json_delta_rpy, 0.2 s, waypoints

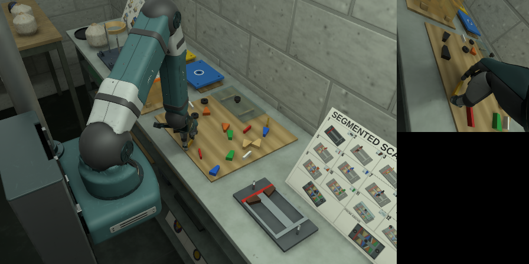R 421 283 28, 1 -1 -100, 79 61 0, 32, tips 15 14 124, 16 79 125, 6 44 74. Base. Camera -55 -600 939, 38 65 -65, 86 -52 -2

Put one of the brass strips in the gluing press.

{"arm": {"grip": 0.26, "thumb": {"thumb_x": 0.0, "thumb_y": 4.9, "thumb_z": 0.0}, "index": {"index_x": 0.0, "index_y": -4.9, "index_z": 0.0}, "middle": {"middle_x": 0.0, "middle_y": 0.0, "middle_z": 0.1}}}
